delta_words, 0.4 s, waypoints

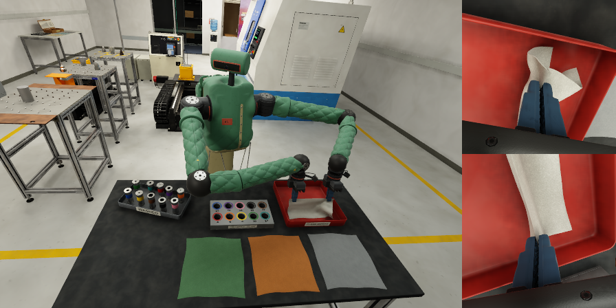R 392 817 825, 2 98 -22, 8 -22 -97, 2. L 585 816 842, 2 98 -21, 8 -21 -97, 2. Base. Camera 1747, 4 56 83, 100 -7 0

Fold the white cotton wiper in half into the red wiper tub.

R left 3 down 21 away 40 tipnear 6 close 2 L left 2 down 21 away 41 tipnear 6 tipright 1 close 2 B500500500
